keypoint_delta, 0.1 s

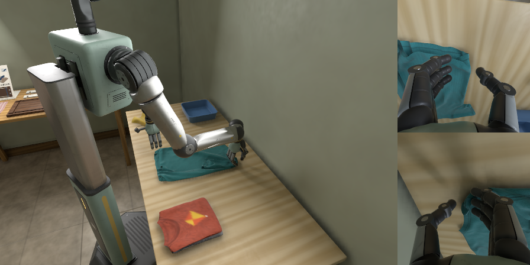R 225 862 976, 15 99 5, -93 16 -34, 29, tips 0 -24 145, 23 22 147, 0 23 147, -23 22 147. L -252 809 1062, 4 100 2, -35 0 94, 47, tips 0 33 145, 23 -32 147, 0 -31 147, -23 -31 147. Base. Camera 897, 0 57 82, 100 0 0

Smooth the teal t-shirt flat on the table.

R505501501517493507510500504t500500500i500500500m500500500r500500500 L500500500502500497499500505t500500500i500500500m500500500r500500500 B500500500
